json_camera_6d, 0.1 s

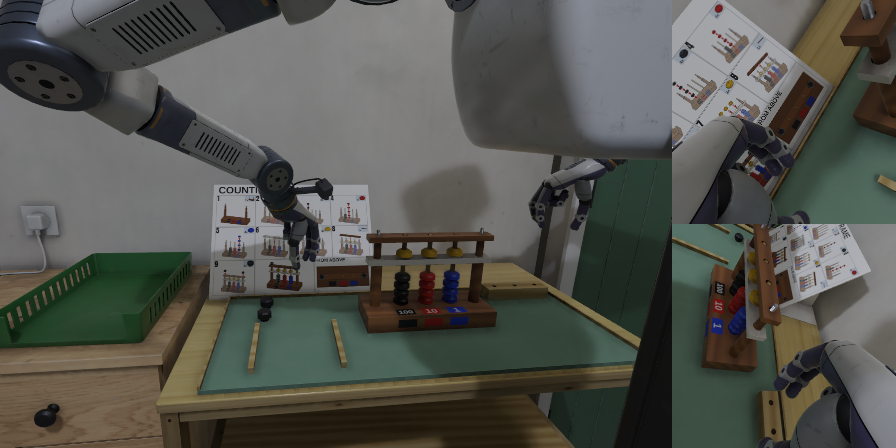R 472 -4 770, -2 97 25, -93 -11 36, 45, tips 15 17 125, 24 77 126, 7 77 125, -10 40 66, -22 39 59. L -70 75 769, -2 97 24, -38 22 -90, 41, tips 15 -19 124, 24 -75 125, 6 -75 125, -10 -40 66, -21 -39 60. Base. Camera 411, 2 -97 -25
{"right": {"position": [0.472, -0.004, 0.770], "rotation": [-0.378, 0.225, -0.898, -0.926, -0.112, 0.362], "gripper": 0.045, "thumb": [0.015, 0.017, 0.125], "index": [0.024, 0.077, 0.126], "middle": [0.007, 0.077, 0.125], "ring": [-0.010, 0.040, 0.066], "little": [-0.022, 0.039, 0.059]}, "left": {"position": [-0.070, 0.075, 0.769], "rotation": [0.924, 0.111, -0.365, -0.381, 0.218, -0.899], "gripper": 0.041, "thumb": [0.015, -0.019, 0.124], "index": [0.024, -0.075, 0.125], "middle": [0.006, -0.075, 0.125], "ring": [-0.010, -0.040, 0.066], "little": [-0.021, -0.039, 0.060]}, "base": [0.000, 0.000, 0.000]}

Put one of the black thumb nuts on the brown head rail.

{"right": {"position": [0.472, -0.004, 0.770], "rotation": [-0.378, 0.225, -0.898, -0.926, -0.111, 0.362], "gripper": 0.046, "thumb": [0.015, 0.016, 0.125], "index": [0.024, 0.077, 0.126], "middle": [0.007, 0.077, 0.125], "ring": [-0.010, 0.040, 0.066], "little": [-0.021, 0.038, 0.059]}, "left": {"position": [-0.110, 0.109, 0.772], "rotation": [0.889, 0.130, -0.439, -0.457, 0.207, -0.865], "gripper": 0.041, "thumb": [0.015, -0.018, 0.124], "index": [0.023, -0.074, 0.125], "middle": [0.006, -0.076, 0.125], "ring": [-0.010, -0.040, 0.066], "little": [-0.021, -0.039, 0.060]}, "base": [0.000, 0.000, 0.000]}
